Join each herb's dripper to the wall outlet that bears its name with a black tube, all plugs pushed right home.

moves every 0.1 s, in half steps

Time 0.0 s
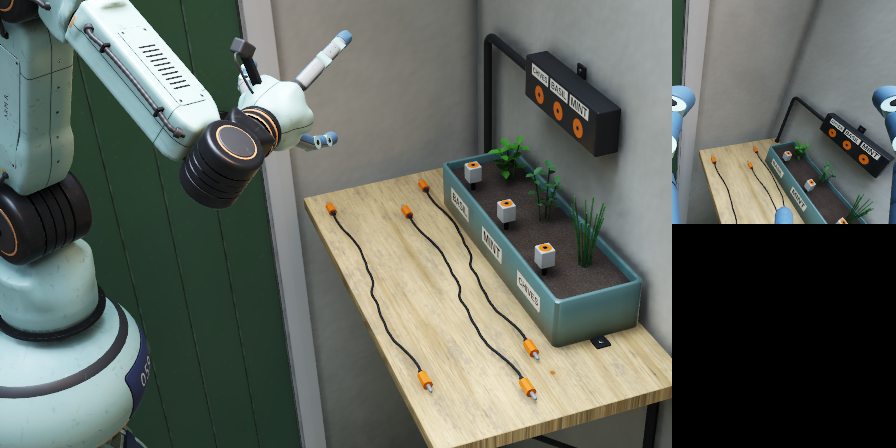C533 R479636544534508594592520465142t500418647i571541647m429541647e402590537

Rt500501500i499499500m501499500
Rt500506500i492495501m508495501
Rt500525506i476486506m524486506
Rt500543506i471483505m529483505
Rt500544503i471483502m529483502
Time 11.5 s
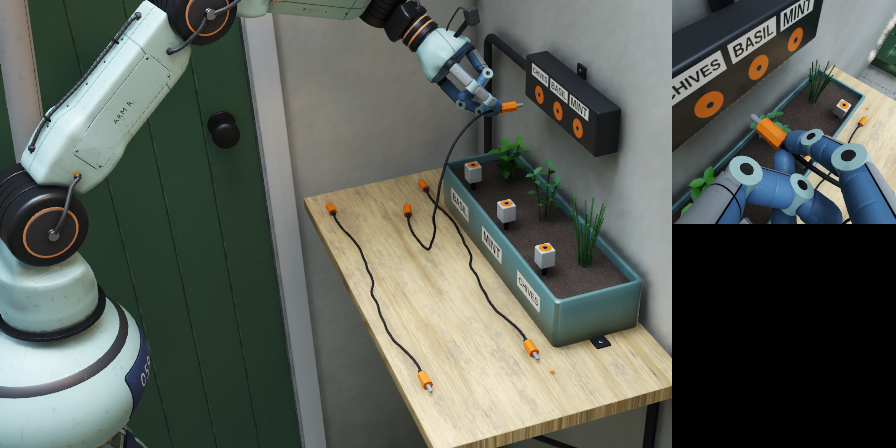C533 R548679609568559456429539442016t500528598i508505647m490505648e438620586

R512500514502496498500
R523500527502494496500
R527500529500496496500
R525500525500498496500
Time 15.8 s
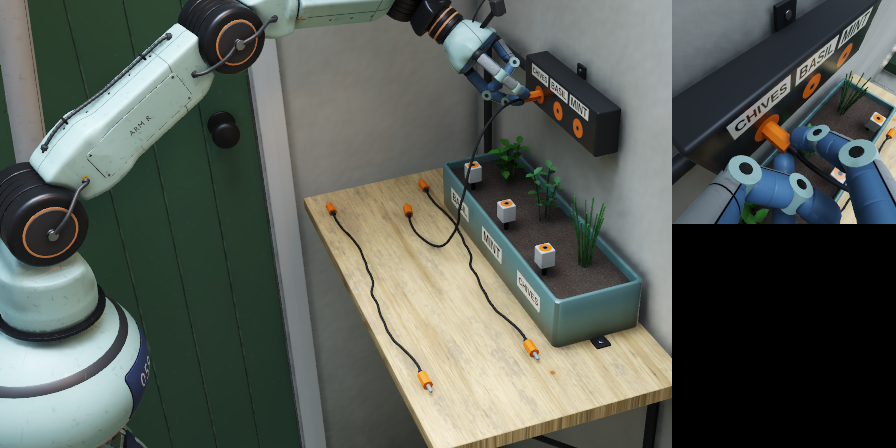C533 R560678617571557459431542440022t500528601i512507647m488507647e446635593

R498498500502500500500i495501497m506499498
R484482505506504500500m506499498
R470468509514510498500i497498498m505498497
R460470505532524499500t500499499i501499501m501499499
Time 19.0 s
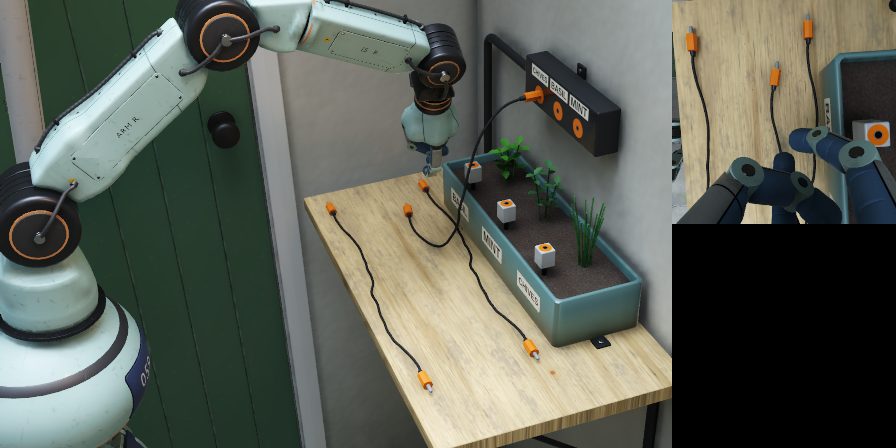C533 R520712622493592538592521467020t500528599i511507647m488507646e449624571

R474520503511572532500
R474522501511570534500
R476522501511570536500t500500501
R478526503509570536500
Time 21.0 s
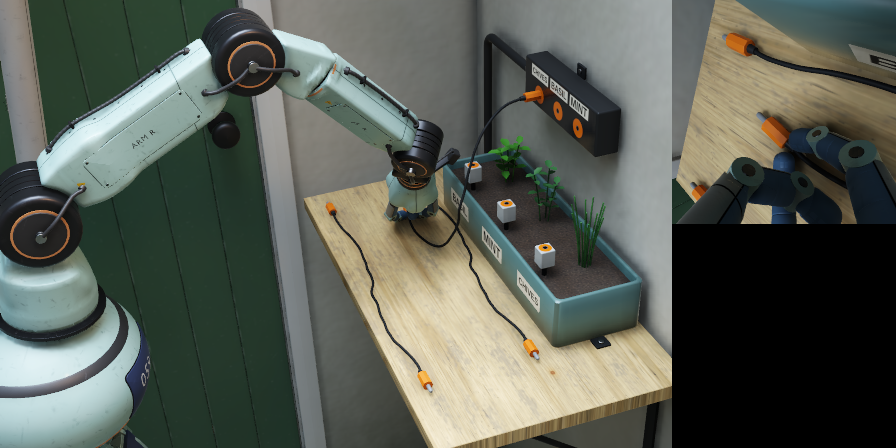C533 R513744636495582557507558419020t500528599i511507647m488507646e455636575

R500510502
hold
Rt500500501
Ri501501500
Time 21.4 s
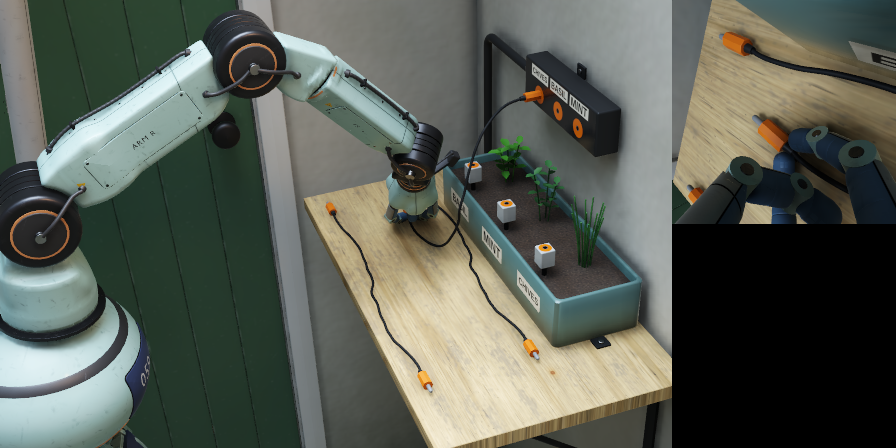C533 R513745636495582557507558419020t500528600i511506647m488507646e456637575

Rt500500502i498499500m505497500
Rt500500502i494497500
Rt500500501
Rt500500498i494497500m506497499
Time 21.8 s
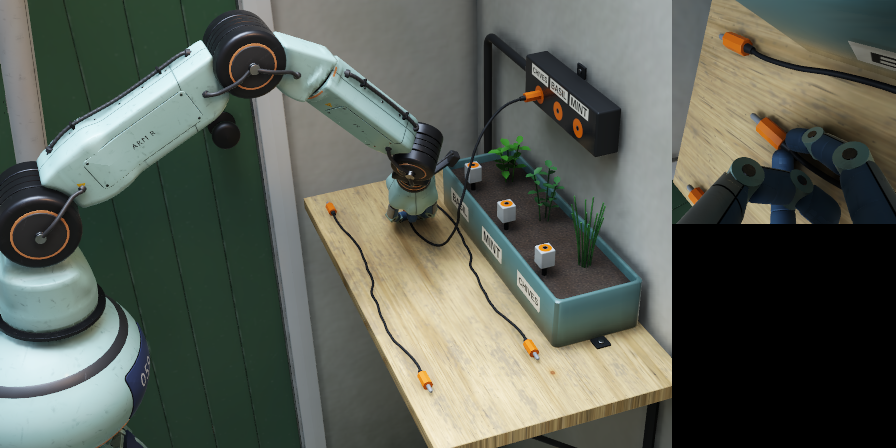C533 R513745636495582557507558419017t500528602i509504648m490505648e456637575

Ri493497499m508497498
Ri491498497m510498497
Ri489498495m512499495
Ri490501495m514500494
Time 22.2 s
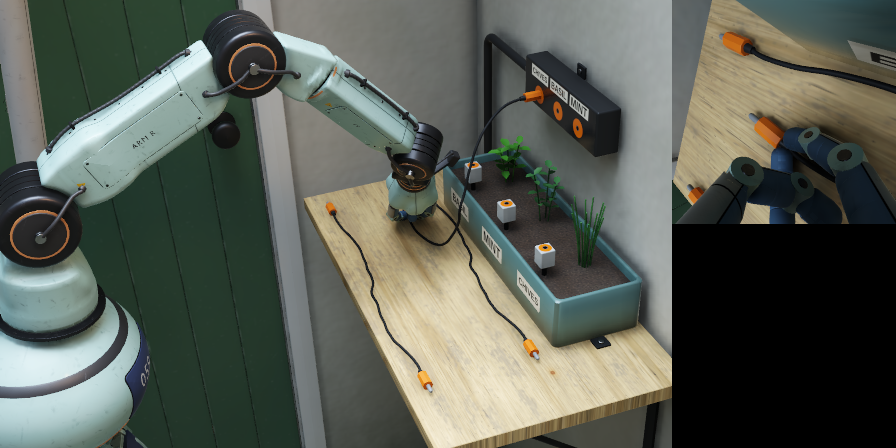C533 R513745636495582557507558419015t500528599i509503649m491503648e456637575

Rt500500501i491503496m513502494
hold
hold
hold
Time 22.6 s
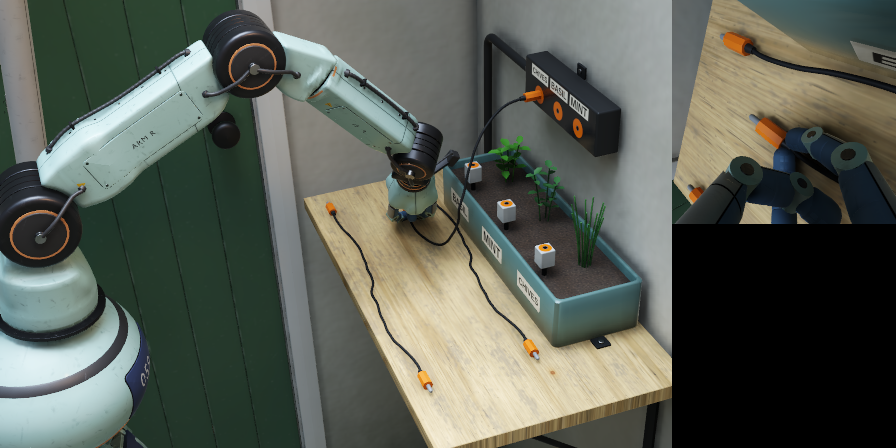C533 R513745636495582557507558419016t500528600i510505648m492505648e456637575

R500492500
R500482500
R500472500
R500468500
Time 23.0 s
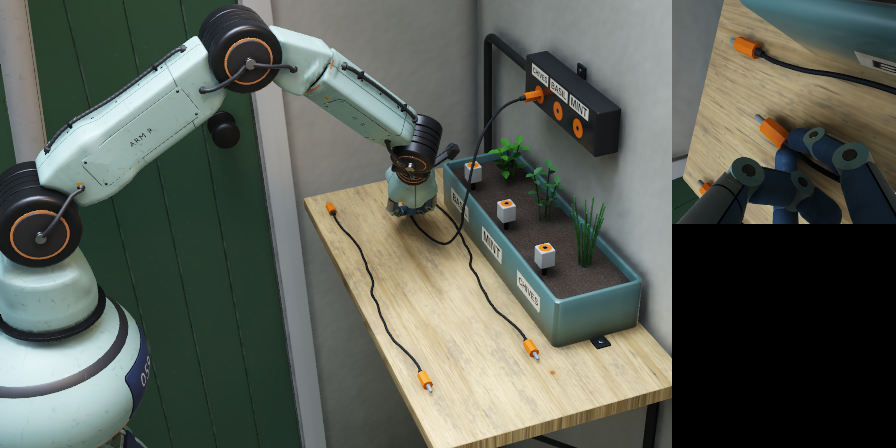C533 R513740636495582557507558419017t500528600i510506649m492506648e455635575

R500466500
R500472500
R500484500
R500494500500498500500
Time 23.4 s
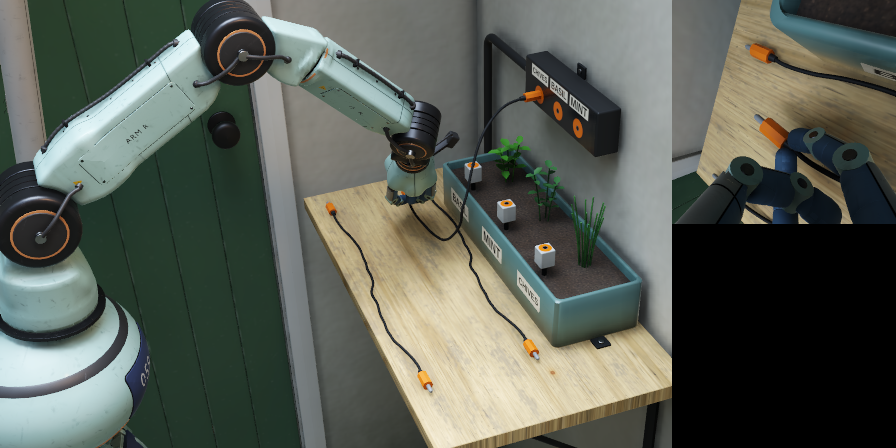C533 R513735636495582557508558419017t500528600i510506649m492506648e453631574

hold
hold
hold
R504474494
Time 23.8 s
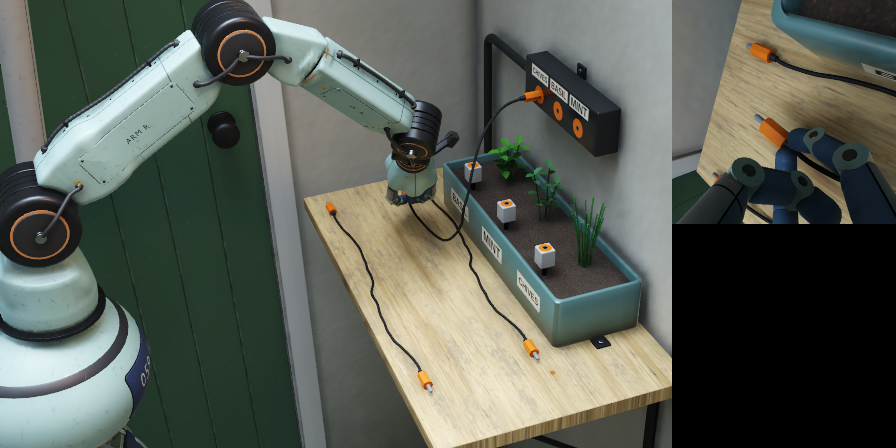C533 R513735636495582557508558419017t500528600i510506649m492506648e453631574

R511448484496500500500
R523440463484494497500
R534444445472488493500
R538458439460484491500
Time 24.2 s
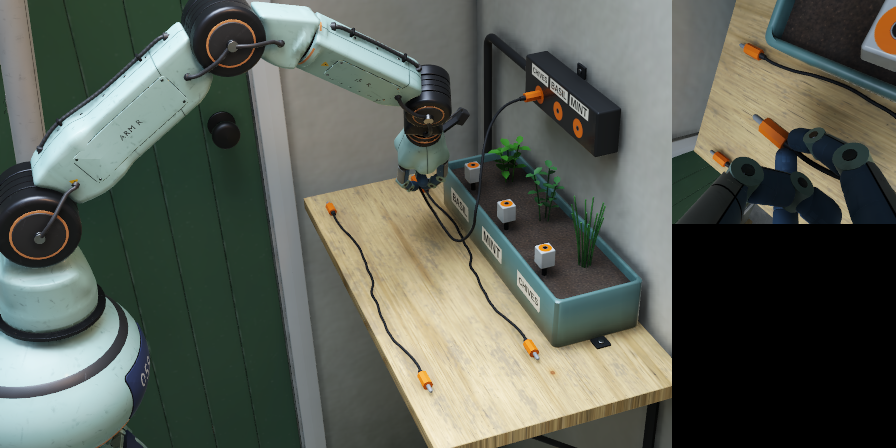C533 R519722626495589544515545412017t500528600i510506649m492506648e450626571

R538472441454482486500
R538482443453480484500
R538486441451480482500
R538486441451480478500
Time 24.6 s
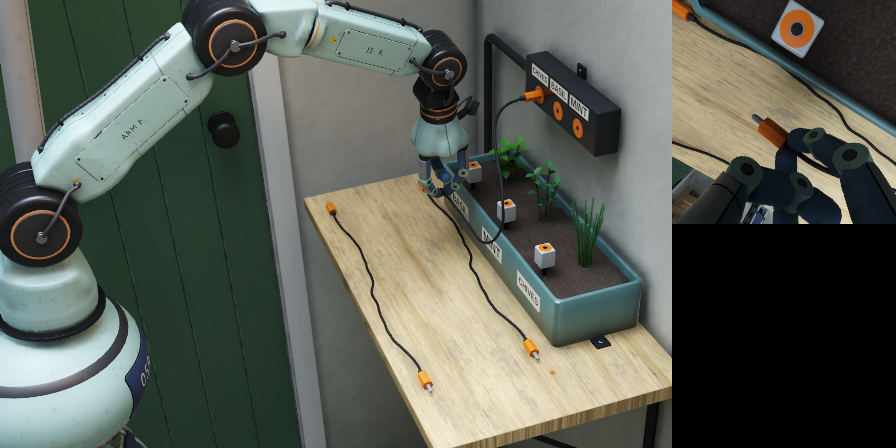C533 R527719612503599510532509406017t500528600i510506649m492506648e450627574

R536482441453480476500
R534478441455480474500
R536474439455478472500
R536472441457476470500
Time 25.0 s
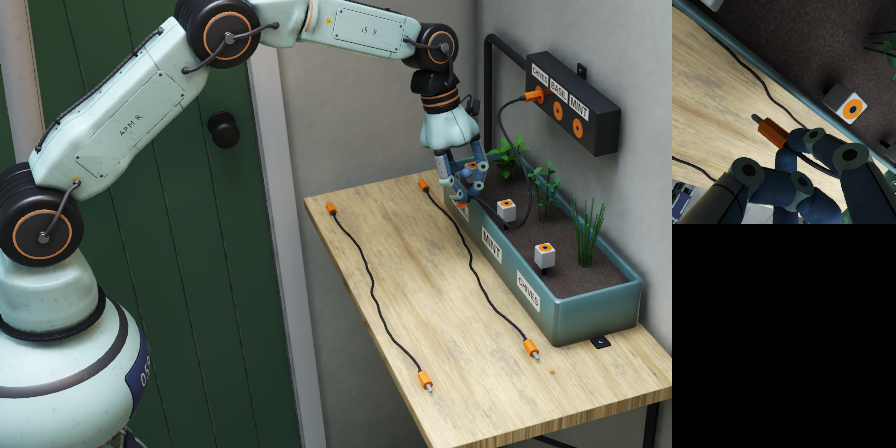C533 R536713598523595480544471415017t500528600i510507649m492506648e448625576

R534472443459474469500
R534468443459472469500
R534466441461472469500
R536462439463470467500
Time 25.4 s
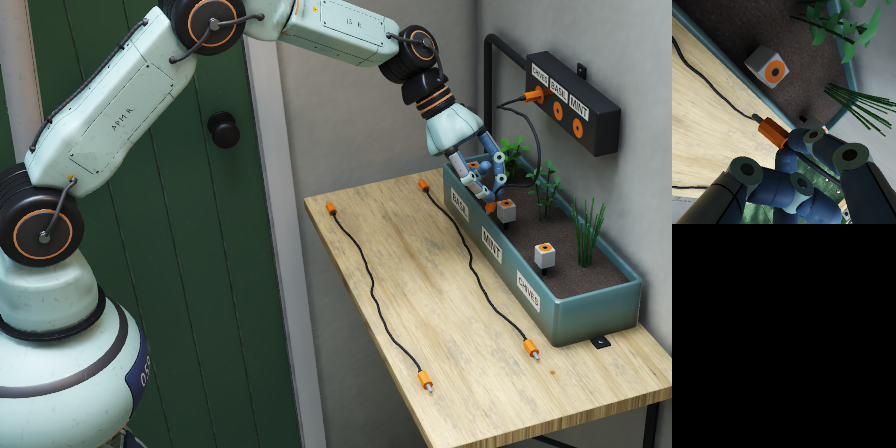C533 R544705585550578462548439437017t500528600i510507649m492506648e443620575

R536460437465466467500
R536462435467464469500
R540470433471464473500
R544486434479474481500
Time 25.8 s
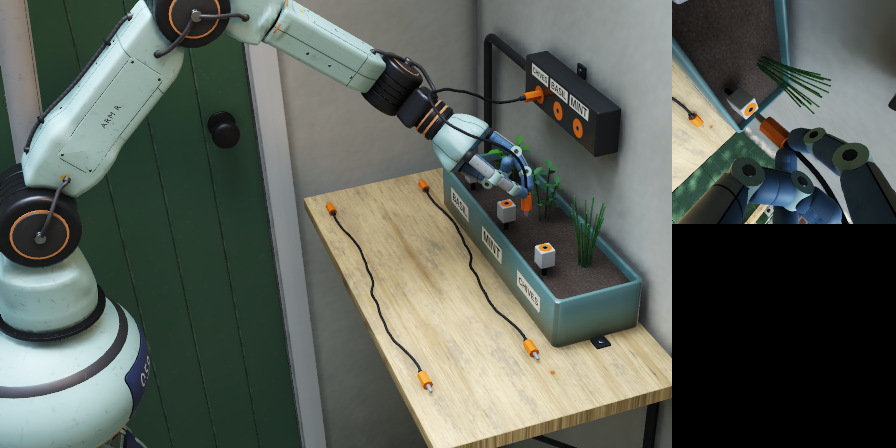C533 R554697570574556463545417466017t500528600i510507649m492506648e440614569

R544506440488486490500
R533520459
R519524481
R506514494
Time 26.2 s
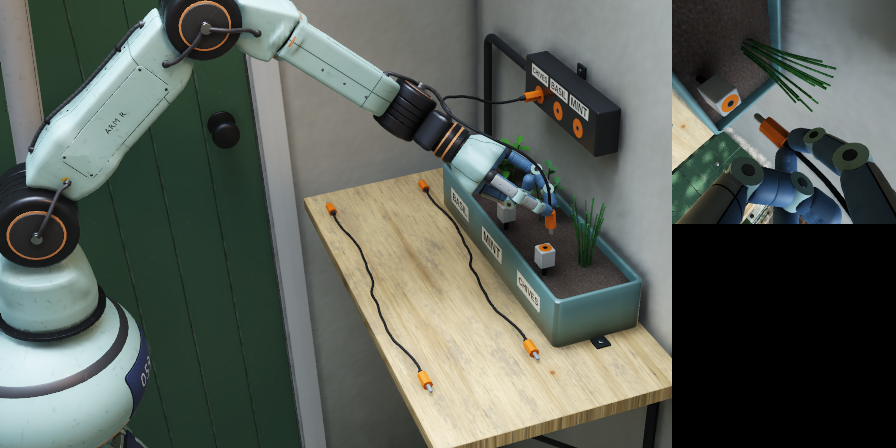C533 R560701563577552464544415470018t500528600i510507649m492506648e444617565

hold
hold
hold
R498508500502500504500
R496514502502500510500
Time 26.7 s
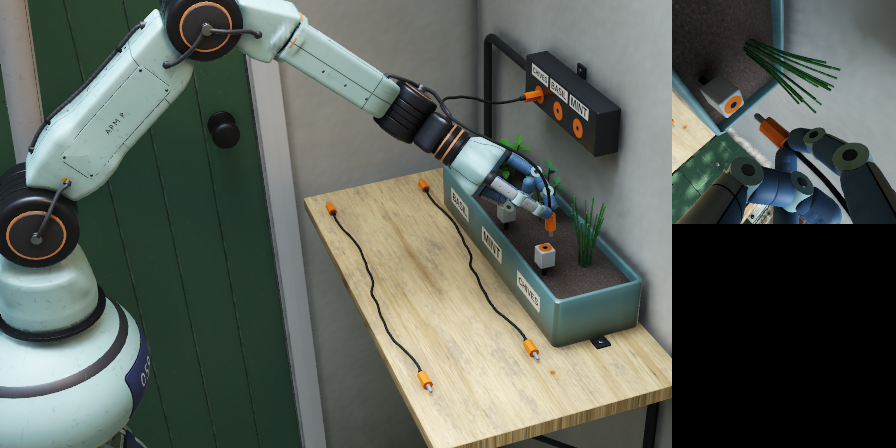C533 R560702563577553464545416470017t500528600i510507649m492506648e445617565

R496518502502500510500
R496518502502500508500
hold
R498502498
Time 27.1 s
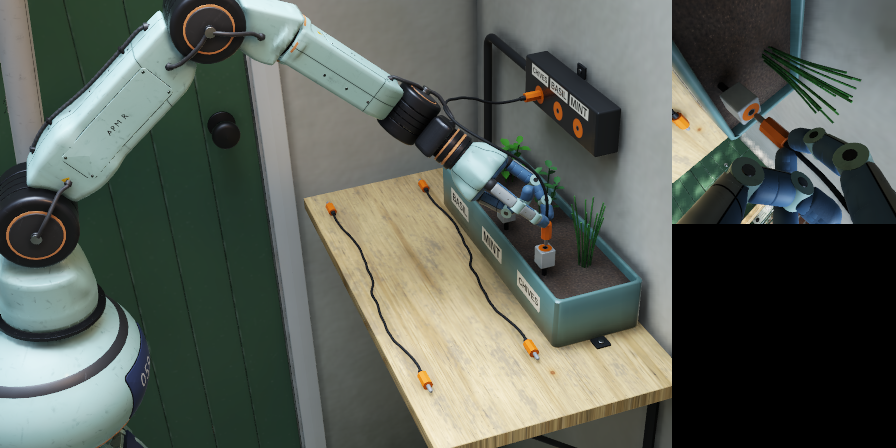C533 R559705563574558465549419469017t500528600i510507649m492506648e446618565

hold
R500500500
hold
R500502500
R500506500502500502500
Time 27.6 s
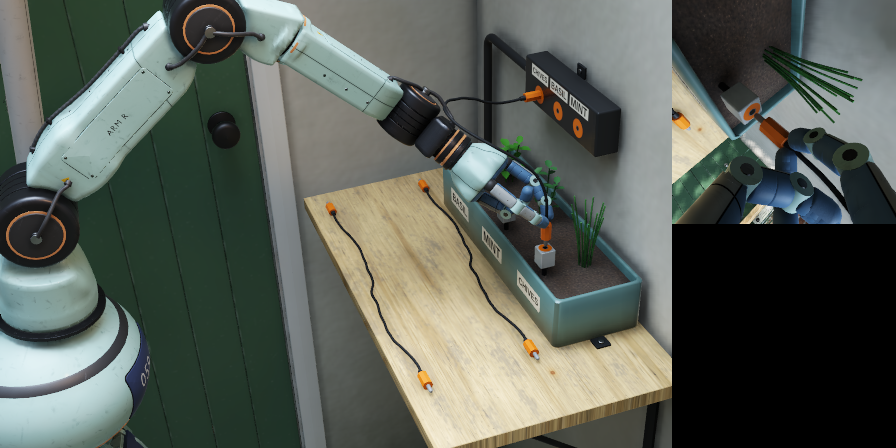C533 R559706563573558465550419469017t500528600i510507649m492506648e446618565

R502510500
R502512500
R500510500
hold
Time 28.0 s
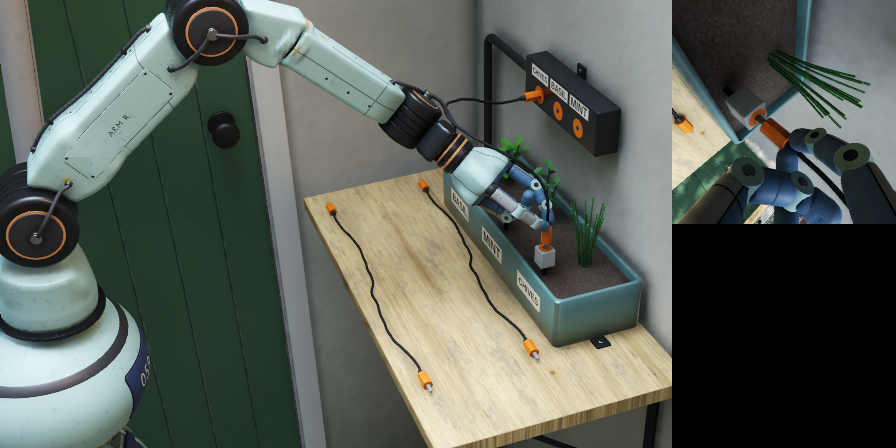C533 R559708563573559465550419469018t500528600i510508649m493507648e446619565

hold
hold
R500508502
R498518502
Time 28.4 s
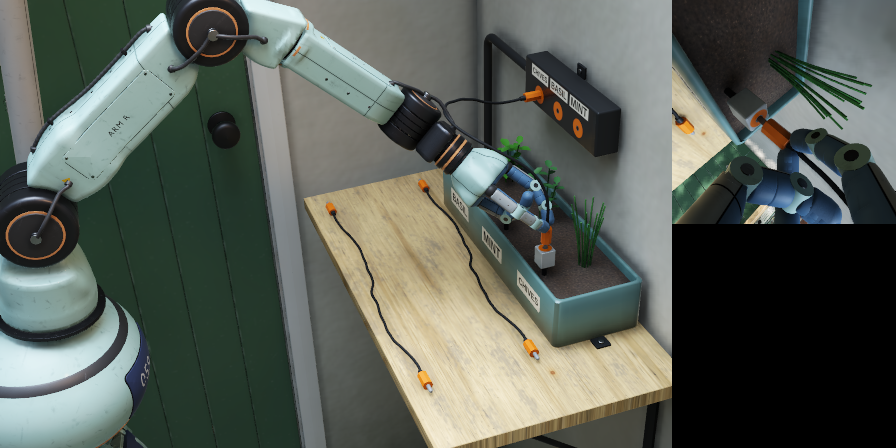C533 R559708563573559465550419469020t500528600i510509649m493509648e447619565

R494538504
R490552506
R492542504t500500501m500489498
R498530500t500500499i492492497m499489499
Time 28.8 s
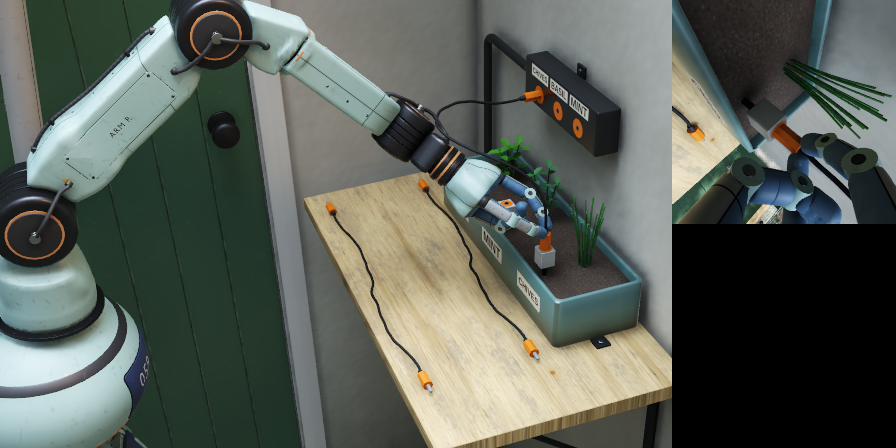C533 R557713564574557465549418469030t500528601i511518650m492518649e448621566

R508508496t500499498i492491496
R512490492
R512492492m502491498
R506498496i493499498m503497499
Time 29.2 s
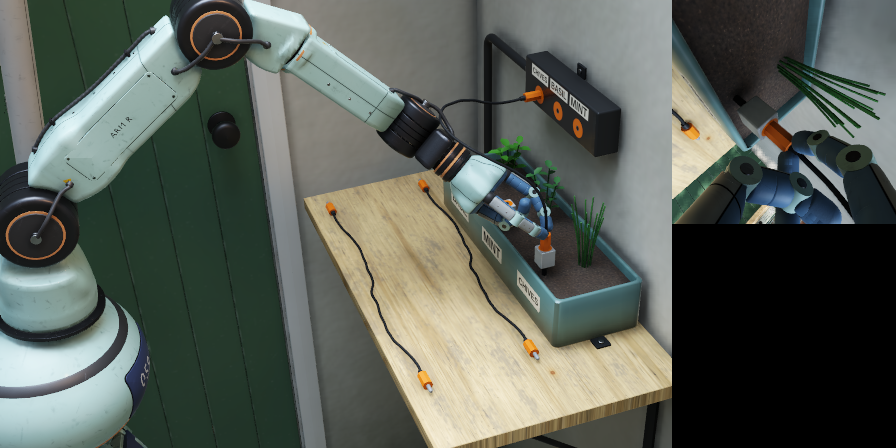C533 R558711564573559465550419469020t500527599i510510649m491509648e448621566

hold
hold
Rt500501502i506497499m495496499
Rt500501503i511494500m490495500
Rt500501503i511494499m489494499
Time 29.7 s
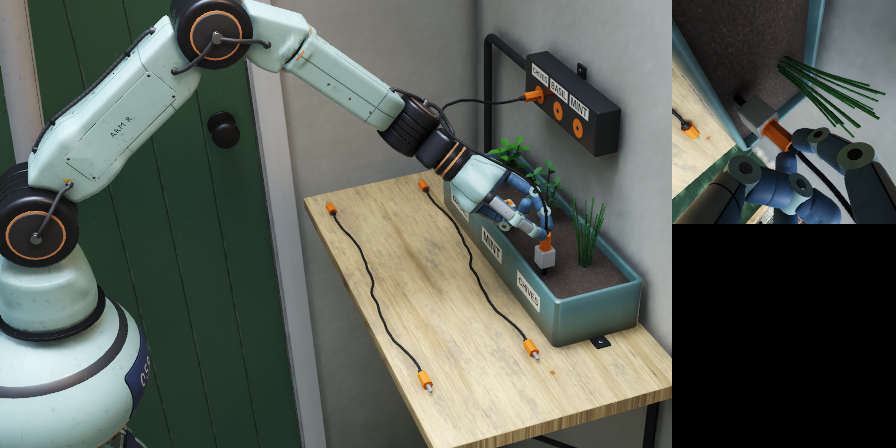C533 R558711563573559465550419469023t500528600i514508649m487507648e448621565

Ri510495499m490495499
Rt500500498i497500498m502500499
Ri493502498m507503499
Ri491503499
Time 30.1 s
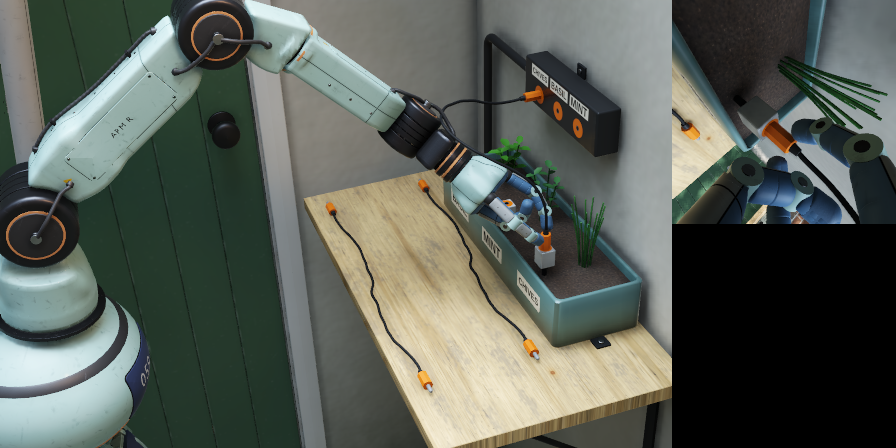C533 R558712563573559465550419469026t500528600i517505647m483505647e448621565

Rm505502500
Rt500500501
Ri496501499
Rt500500502i495501499m503500500
Ri494501499m504501500
R498500500t500500502i494500499m505501499
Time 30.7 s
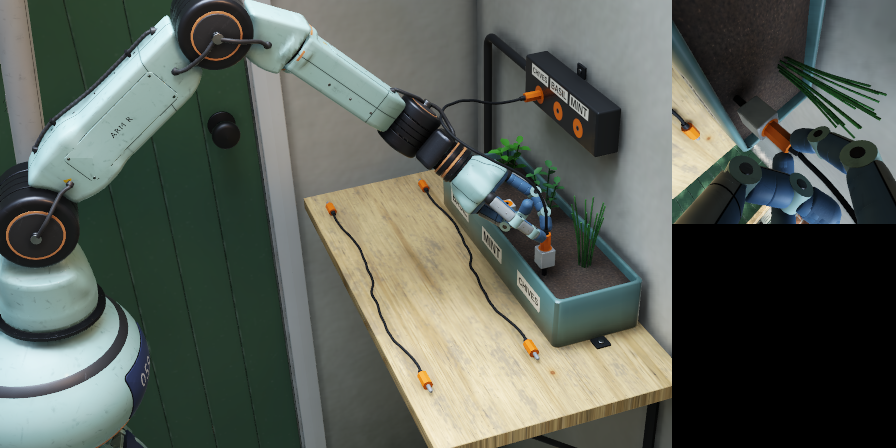C533 R558711563573559465550419469021t500528601i511508647m488507647e448621565

R480500507496498502500i495498498m505501498
R459500515490494506500i497496498
R455498514471484517500t500500498i500495498m500499499
R460496511455474530500i503499500m497499500
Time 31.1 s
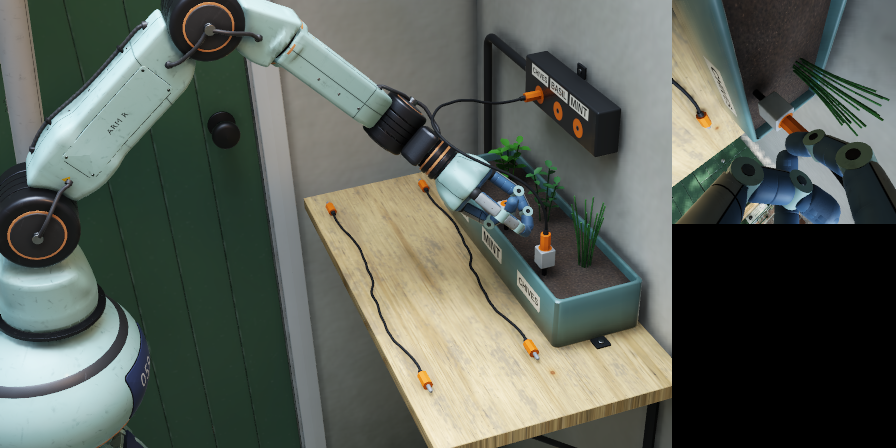C533 R551711566572559464557420481016t500528602i508505645m492507646e444618567

R464496505447470538500i504501501m497499501
R466498501447466540500i503502501m497500501
R470502493448464542500i502502501
R475504483450464544500t500500501
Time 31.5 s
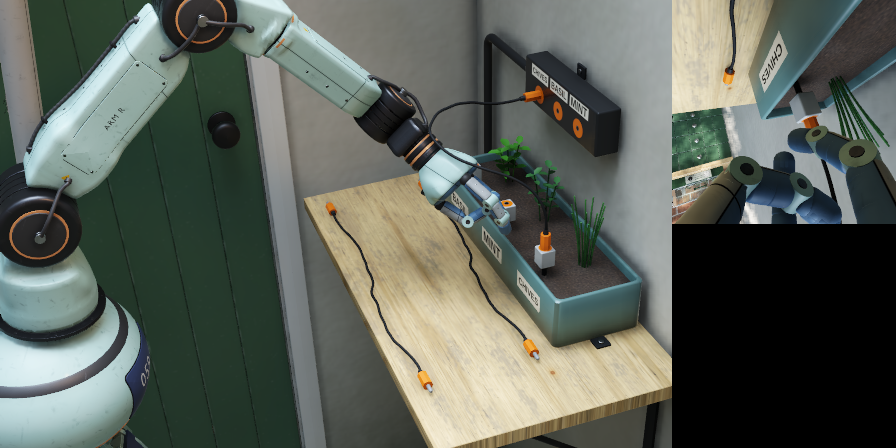C533 R544711565564563456576441527020t500528600i511506646m489507646e442616568

R485508475452464546500t500500502
R495512472456464549500t500500501
R501514468456460551500t500500497
R505514468460460549500t500499497
